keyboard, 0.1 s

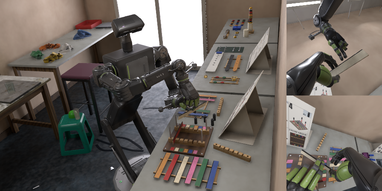R 145 779 1363, -16 97 20, 59 25 -77, 19, tips 15 30 124, 24 64 125, 6 64 125, -10 40 66, -21 40 59. L 173 820 1404, 59 26 -76, -16 97 20, 25, tips 15 -25 124, 24 -66 125, 6 -65 125, -10 -41 61, -21 -40 55. Base. Camera 1051, -6 45 89, 99 13 0

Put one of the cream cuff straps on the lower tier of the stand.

R> d1 f4 w1 x1 L> x15
